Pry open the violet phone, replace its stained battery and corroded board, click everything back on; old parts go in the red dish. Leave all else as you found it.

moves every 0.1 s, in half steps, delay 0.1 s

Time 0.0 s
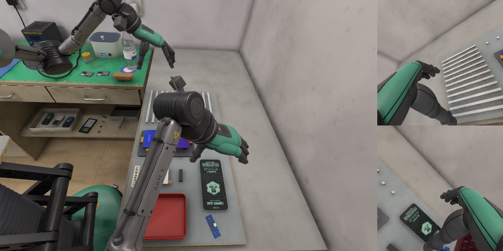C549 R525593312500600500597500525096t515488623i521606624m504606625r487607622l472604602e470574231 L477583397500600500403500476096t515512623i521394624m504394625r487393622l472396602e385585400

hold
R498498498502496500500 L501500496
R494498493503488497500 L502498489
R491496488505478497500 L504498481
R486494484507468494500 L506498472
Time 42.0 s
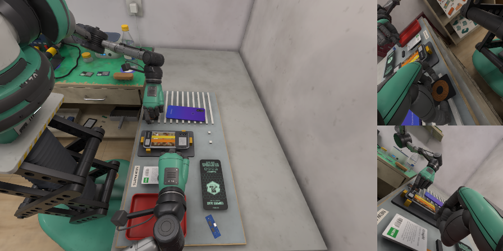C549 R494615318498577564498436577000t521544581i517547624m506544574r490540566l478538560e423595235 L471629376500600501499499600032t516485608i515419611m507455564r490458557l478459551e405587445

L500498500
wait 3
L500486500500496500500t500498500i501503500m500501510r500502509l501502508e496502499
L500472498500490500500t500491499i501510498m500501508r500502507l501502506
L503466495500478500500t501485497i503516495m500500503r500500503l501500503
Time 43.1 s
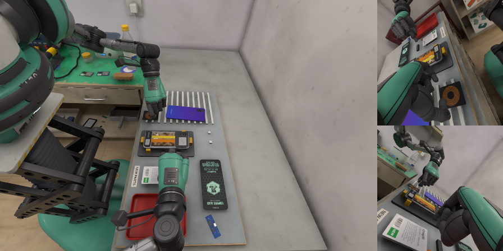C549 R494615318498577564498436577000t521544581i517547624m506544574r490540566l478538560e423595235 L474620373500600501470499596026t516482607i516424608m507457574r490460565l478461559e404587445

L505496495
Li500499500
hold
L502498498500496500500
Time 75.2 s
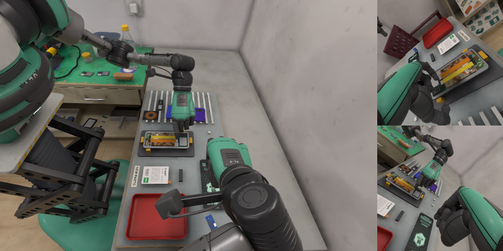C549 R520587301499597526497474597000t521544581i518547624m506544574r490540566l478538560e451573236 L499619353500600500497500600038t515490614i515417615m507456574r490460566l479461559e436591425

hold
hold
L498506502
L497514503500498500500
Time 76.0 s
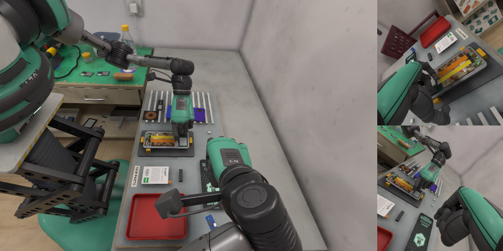C549 R520587301499597526497474597000t521544581i518547624m506544574r490540566l478538560e451573236 L498621353500600500496500600038t515490614i515418614m507456574r490460566l479461559e435592425

L499508504
L500506508
L500506510i500498501
L498506511i500499501
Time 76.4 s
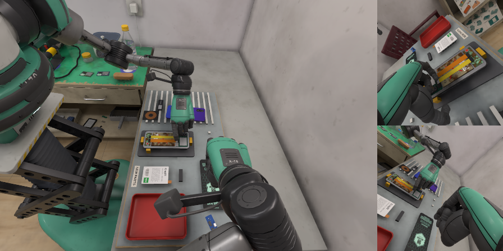C549 R520587301499597526497474597000t521544581i518547624m506544574r490540566l478538560e451573236 L498622353500600499496501600038t515490614i515417615m507456574r490460566l479461559e435592426

L498506511
L500506510
L500504508i500503501
L499502506i500505501
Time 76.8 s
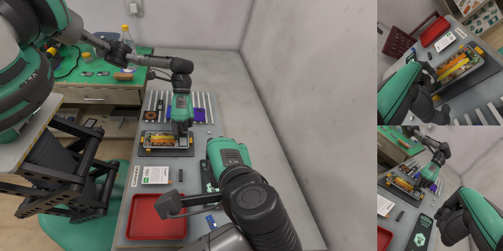C549 R520587301499597526497474597000t521544581i518547624m506544574r490540566l478538560e451573236 L498622354500600499497501600040t515490614i515413615m507456574r490460566l479461559e434592426

L499500504i500506501
L501500504i500507500
L501498506i501507500
L501496506i501508499
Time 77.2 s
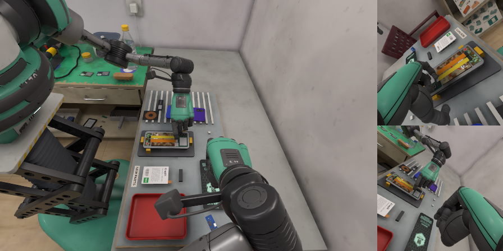C549 R520587301499597526497474596000t521544581i518547624m506544574r490540566l478538560e451573236 L498621355500600499497501600040t515490614i514413616m507456574r490460566l479461559e434592427

L499492506i501509499
L499488506i501510499
Li500501500
L500496500i500496500
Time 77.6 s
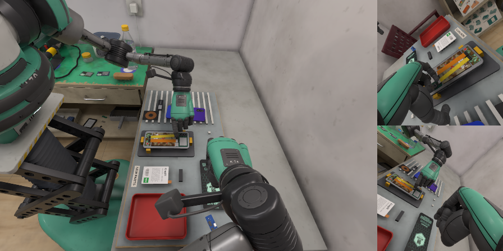C549 R520587301499597526497474597000t521544581i518547624m506544574r490540566l478538560e451573236 L498620356500600500496500600036t515490614i515421615m507456574r490460566l479461559e435591427

hold
hold
L501490496500498500500t501497496i500502496
L502482489498494498500t502492492i501508492
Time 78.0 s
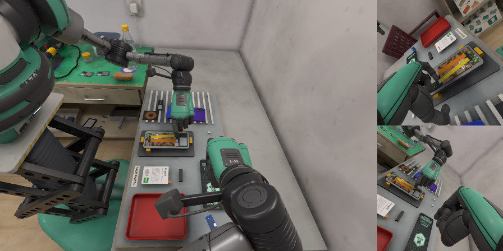C549 R520587301499597526497474597000t521544581i518547624m506544574r490540566l478538560e451573236 L498620356500600500496500600038t515490614i515417615m507456574r490460566l479461559e435591427

L507486476498490498500t502488493i501511493
L509498463496486501500t501490496i501510497
L508508470498488500500t501490499i501510500
L503514485498492498500t501492500i501511500
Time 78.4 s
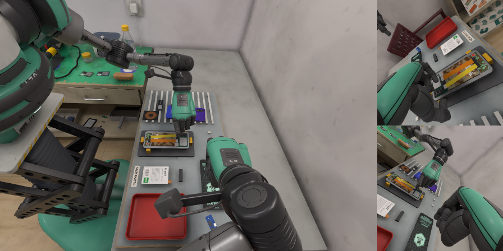C549 R520587301499597526497474597000t521544581i518547624m506544574r490540566l478538560e451573236 L499617351500600498489502599022t517479607i517428608m507456574r490460566l479461559e436592425

L501512496t501494500i501505500
Lt501496500i501504500
Lt500500499i500502499
Lt500500498i501508497m500500499r500500498l500500499
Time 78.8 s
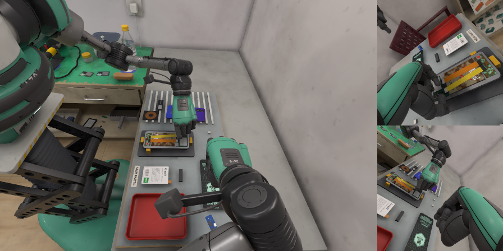C549 R520587301499597526497474597000t521544581i518547624m506544574r490540566l478538560e451573236 L500620349501600497486503599009t518470607i518437608m507456574r490460566l479461559e435593424

Lt499500500i500501500m499500501r499500500l500501500
Lt500499500i500501500
Lt501492498i501504498m500500499r500499498l500500499
Lt501498500i500499500m501500500r500499500l500499500
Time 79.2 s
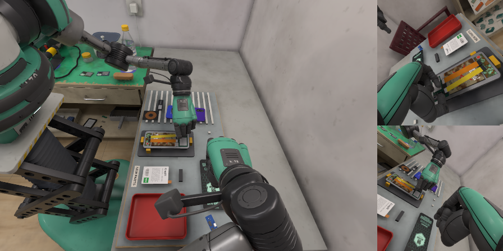C549 R520587301499597526497474597000t521544581i518547624m506544574r490540566l478538560e451573236 L500620349501600497486503599006t517470606i518440607m506456574r490460566l479461559e435593424

Lt500499501i499497501m500500501
Lm500500501r500500501l500500501
hold
hold
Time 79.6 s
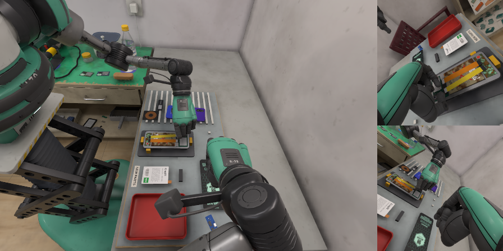C549 R520587301499597526497474597000t521544581i518547624m506544574r490540566l478538560e451573236 L500620349501600497486503599004t518467606i518439607m506456574r490459566l479460559e435593424

L497508497500502502500
L495518495
L495520497
L498516498
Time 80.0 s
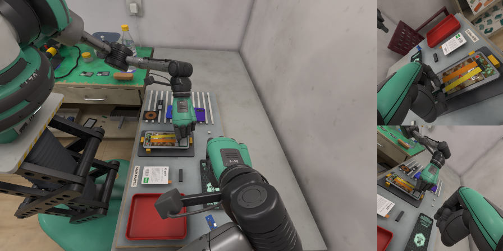C549 R520587301499597526497474597000t521544581i518547624m506544574r490540566l478538560e451573236 L499622348500600497487503599005t518467607i518439608m507456574r490459566l478461560e435593423

L500510500
L500506500
L498506502
L498506502
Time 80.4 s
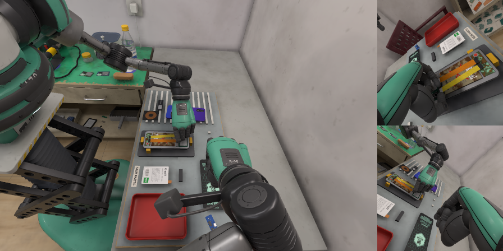C549 R520587301499597526497474597000t521544581i518547624m506544574r490540566l478538560e451573236 L499624348500600497487503599004t518467607i518439607m507456574r490459566l478461560e434594423

Li500499502
hold
Lt500497500i500501502
Lt500495500i500504501
hold
Li501504501
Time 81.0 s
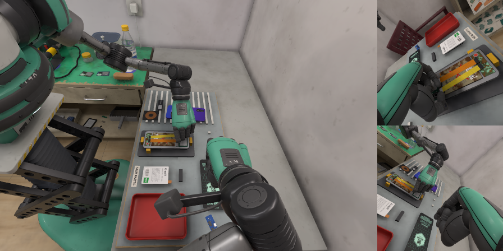C549 R520587301499597526497474597000t521544581i518547624m506544574r490540566l478538560e451573236 L499624348500600496487504599002t518465607i518440607m507457574r490459566l478461560e434594423

Li501505501
Lt500499500
Lt500501499i499500500
Lt501498497i500502498m500500498r500500499l501500499
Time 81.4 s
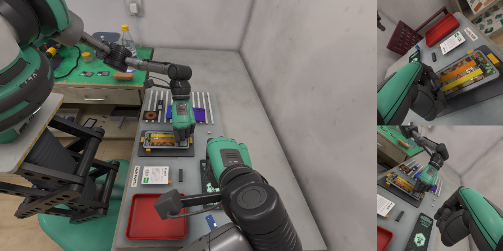C549 R520587301499597526497474597000t521544581i518547624m506544574r490540566l478538560e451573236 L499623348500600496487504599000t518464607i519443608m507457574r490459566l478461560e434594423

Lm500500497r500500497l501500497
Lm500500497
Li500502500m500500497r500500497
Lm500500497r500500497l500499498
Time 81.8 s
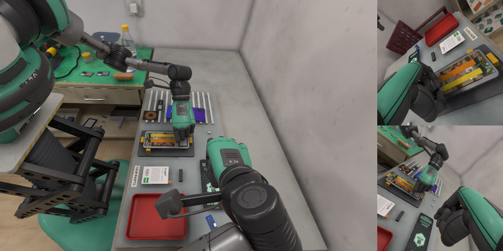C549 R520587301499597526497474597000t521544581i518547624m506544574r490540566l478538560e451573236 L499624348500600497487503599000t518464606i519443606m507456572r490459563l479461557e434594423

Lm500500497
Lr500499498l500499498
L500502502
L500500502
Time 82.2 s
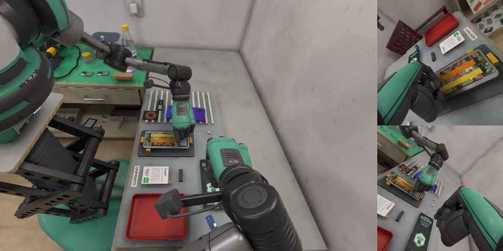C549 R520587301499597526497474597000t521544581i518547624m506544574r490540566l478538560e451573236 L499624348500600497487503599000t518464606i519443606m507456568r490459560l479460555e434594423

L500498502
L500494502
L500490500t500497499i500503500m500500499
L500488500r500500499
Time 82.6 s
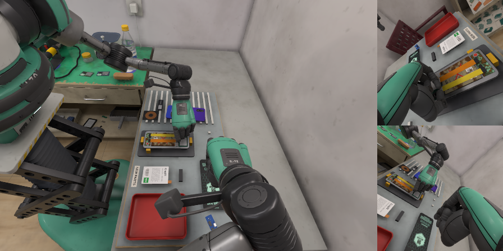C549 R520587301499597526497474597000t521544581i518547624m506544574r490540566l478538560e451573236 L499623348500600497487503599000t518462605i519444606m507456568r490459560l479459554e434594423

L500484500t500497500i501503499m500499498r500499498l500500499
L500482500t499499502i500503501m499500507r500501506l500502505
Lt499498502
Lt500497501i500502501m500500507
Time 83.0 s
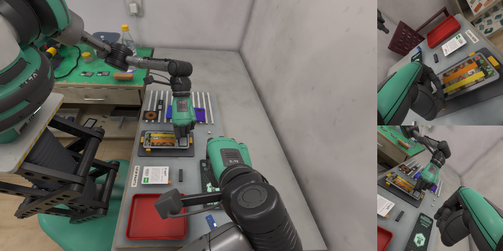C549 R520587301499597526497474597000t521544581i518547624m506544574r490540566l478538560e451573236 L499620348500600497487503599000t517460606i519447608m506457572r490460564l478461558e435593424

L498500500t500501500i500501500
Lt501498498i501504498m500499500r499500500
Li500503498m500500497r500500497l501499498
Lt500497498i500503498m500500498r500500498l501500498
L500492502500502500500t499502502i499497501l501500499
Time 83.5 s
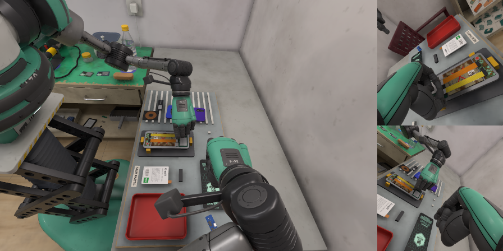C549 R520587301499597526497474597000t521544581i518547624m506544574r490540566l478538560e451573236 L499620348500600497487503599000t518460606i519448608m506456573r490460565l479461559e435593424

L499482504502506500500t497514507i497483506m500500501r500500501l500500501
L497482517504510499500t497527509i496471508m500500502r500500502
L495488532504514499500t498526506i497473505l500500502
L495500532502512502500t498517502
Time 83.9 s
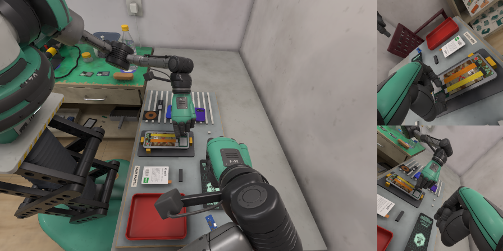C549 R520587301499597526497474597000t521544581i518547624m506544574r490540566l478538560e451573236 L499617351500600499492501600022t515478614i516427615m506456573r490460565l479461559e436591425

L498510519t500507500i500494500
L499510506500502500500
L498504502
hold
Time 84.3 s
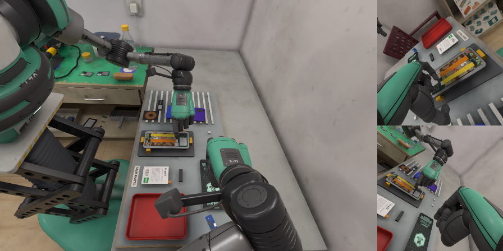C549 R520587301499597526497474597000t521544581i518547624m506544574r490540566l478538560e451573236 L498618354500600499497501600038t515490614i515416615m506456574r490460566l479461560e436591426

hold
hold
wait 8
L500506498502500500500
L500514498
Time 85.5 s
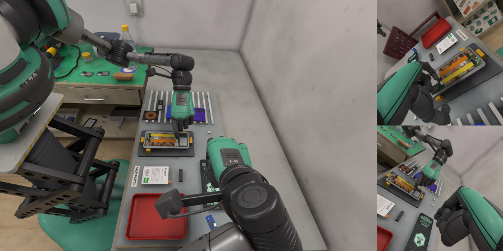C549 R520587301499597526497474597000t521544581i518547624m506544574r490540566l478538560e451573236 L498619355500600500497500600038t515490614i515416615m506456574r490460566l479461560e435591427

L500516500
L500514500
L500510500
L498506500
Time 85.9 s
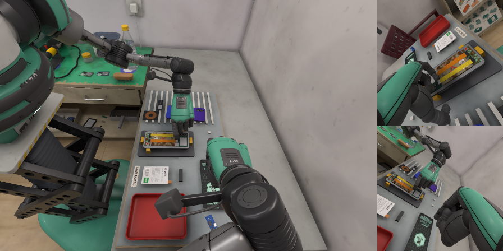C549 R520587301499597526497474597000t521544581i518547624m506544574r490540566l478538560e451573236 L498622354500600500497500600038t515490614i515417615m506456574r490460566l479461560e435591426

L499506504
L500506508
L498506511
L499506513i499501501
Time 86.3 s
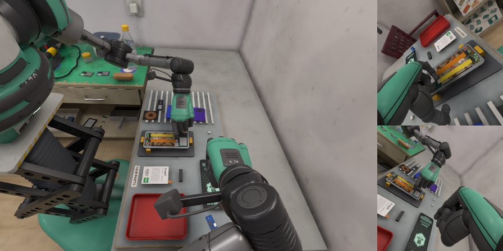C549 R520587301499597526497474597000t521544581i518547624m506544574r490540566l478538560e451573236 L498622355501600500497501600039t515490614i515414615m506456574r490460566l479461560e434591427

L499506515i499503501
L499506515i500505501
L500504510502500502500
L501502506i501507501
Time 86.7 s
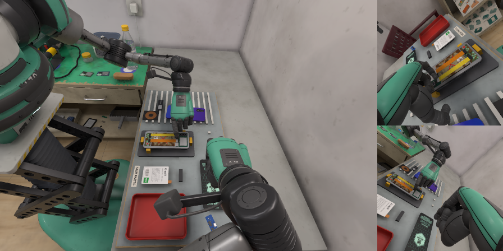C549 R520587301499597526497474597000t521544581i518547624m506544574r490540566l478538560e451573236 L498622357501600499497501600040t515490614i514413615m506456574r490460566l479461560e434591428

L501500504i501506500
L498500502i501505500
L498498502
L498494502
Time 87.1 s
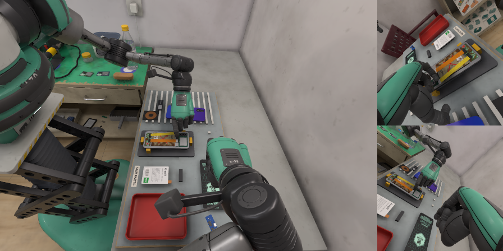C549 R520587301499597526497474597000t521544581i518547624m506544574r490540566l478538560e451573236 L498621357500600500497500600037t515490614i515420615m506456574r490460566l479461560e434591428

L500490502i500499500
L500488502i500497500
hold
hold
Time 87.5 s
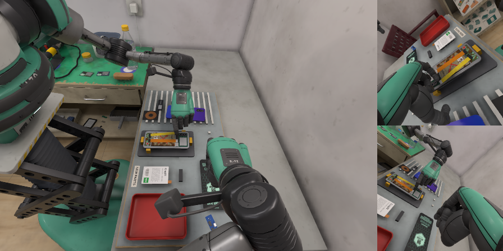C549 R520587301499597526497474597000t521544581i518547624m506544574r490540566l478538560e451573236 L498620358500600500497500600038t515490614i515418615m506456574r490460566l479461560e434590428

hold
L499490496500496500500t501494493i501505492
L502482489498488500500t502489492i501510492
L502486473498480498500t502489493i501511494
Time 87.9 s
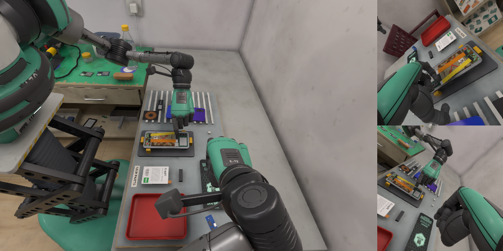C549 R520587301499597526497474597000t521544581i518547624m506544574r490540566l478538560e451573236 L498618357500600500494500600033t515486611i516421611m506456574r490460566l479461560e434590428

L504498462498476498500t501491497i501510498
L502508469498480500500t501490499i501511500
L501514484498486500500i501505500
L499512494498492498500i501505500
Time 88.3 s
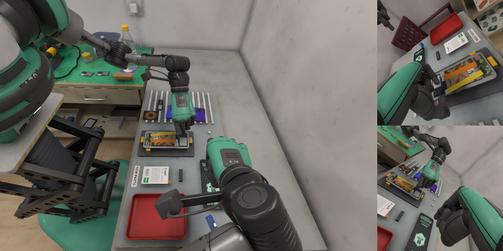C549 R520587301499597526497474597000t521544581i518547624m506544574r490540566l478538560e451573236 L499619351500600499479501598013t517473606i517434608m507456574r490460566l479461560e434592426

Lt500495500i500504500
Lt500503499i501505498l500500499
Lt500503500i500502500l500499500
Lt500499500
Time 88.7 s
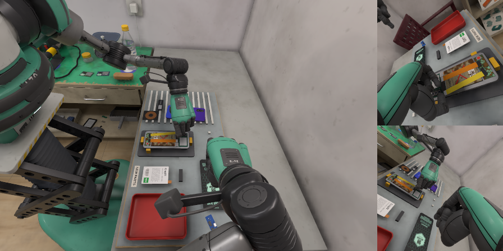C549 R520587301499597526497474597000t521544581i518547624m506544574r490540566l478538560e451573236 L499620350501600498477502597009t517471606i518439607m507456574r490460566l479461559e433593426

Lt500497501
Lt500497500
Lt501495497i501506497m500500499r500500499l500500499
Lt500499500i500499500m500500501r500500501l500501500
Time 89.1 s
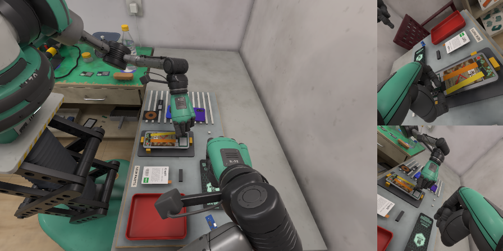C549 R520587301499597526497474597000t521544581i518547624m506544574r490540566l478538560e451573236 L499620350501600498477502597005t517468606i518440607m507456574r490460566l479460559e433593426

Li500499501m500500501
Lr500500501
hold
L500500500500502500500
L501510504500508500500
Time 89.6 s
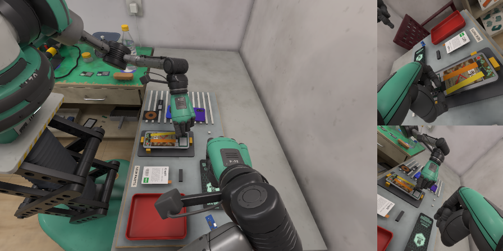C549 R520587301499597526497474597000t521544581i518547624m506544574r490540566l478538560e451573236 L499620351501600498477502597005t517468606i518439608m507456575r490460566l478461560e433593426

L499518504500512500500
L499520504500508500500
L498516502
L500510500
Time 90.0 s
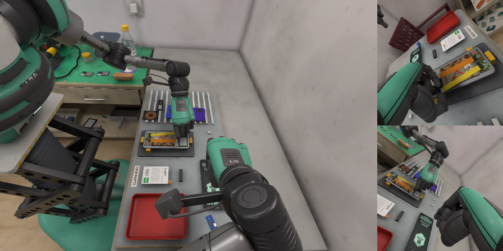C549 R520587301499597526497474597000t521544581i518547624m506544574r490540566l478538560e451573236 L499623351501600498483502599005t517468606i518439608m507456575r490460566l478461560e433593426

L500506500
hold
L500504500500502502500i499499500
hold
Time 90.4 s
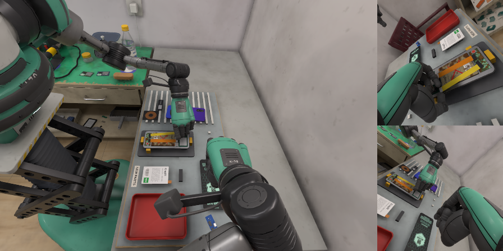C549 R520587301499597526497474597000t521544581i518547624m506544574r490540566l478538560e451573236 L499624351501600497483503599005t517468606i518440607m507456575r490460566l478461560e432593426

L500504500500500500500
Li499498502
hold
Lt500497500i500501502
Lt500495500i500504501
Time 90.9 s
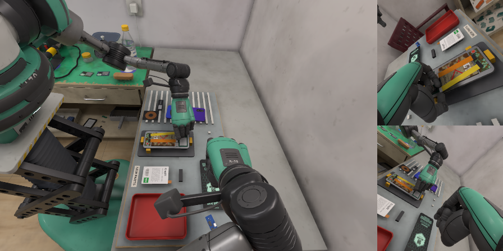C549 R520587301499597526497474597000t521544581i518547624m506544574r490540566l478538560e451573236 L499624351500600497484503599005t517468606i518440607m507456575r490460566l478461560e432593426

hold
Li500504501
Lt500502500
Lt500501498i500502499m500500499r500500499
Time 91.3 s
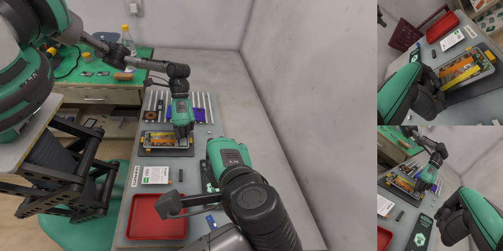C549 R520587301499597526497474596000t521544581i518547624m506544574r490540566l478538560e451573236 L499624351500600497484503599000t517464607i518442608m507456575r490460566l478461560e433593426

Lt501498497i501504497m500500497r500500497l501499498
Lt501494497i501506497
Lm500500497r500500497l501499497
Lm500500497r500500497
